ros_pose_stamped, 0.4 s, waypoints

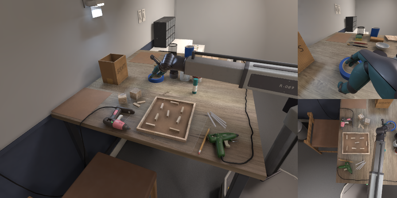R 511 -742 62, 46 -43 -78, -69 -73 0, 60, tips 15 10 122, 24 85 123, 6 85 123, -9 31 78, -18 32 70. Camera 890 181 549, -29 -77 -56, -92 38 -5
pose: {position: {x: 0.5113, y: -0.7417, z: 0.0623}, orientation: {x: 0.875, y: -0.350, z: 0.311, w: 0.122}}
gripper: {position: 0.0601}
thumb: {thumb_x: 0.0152, thumb_y: 0.0100, thumb_z: 0.1222}
index: {index_x: 0.0237, index_y: 0.0851, index_z: 0.1231}
middle: {middle_x: 0.0059, middle_y: 0.0852, middle_z: 0.1228}
ring: {ring_x: -0.0086, ring_y: 0.0314, ring_z: 0.0784}
little: {little_x: -0.0185, little_y: 0.0320, little_z: 0.0703}

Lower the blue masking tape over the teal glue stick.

pose: {position: {x: 0.4988, y: -0.7685, z: 0.0647}, orientation: {x: 0.898, y: -0.287, z: 0.319, w: 0.099}}
gripper: {position: 0.0602}
thumb: {thumb_x: 0.0152, thumb_y: 0.0099, thumb_z: 0.1222}
index: {index_x: 0.0237, index_y: 0.0850, index_z: 0.1226}
middle: {middle_x: 0.0064, middle_y: 0.0853, middle_z: 0.1229}
ring: {ring_x: -0.0087, ring_y: 0.0315, ring_z: 0.0778}
little: {little_x: -0.0175, little_y: 0.0325, little_z: 0.0698}
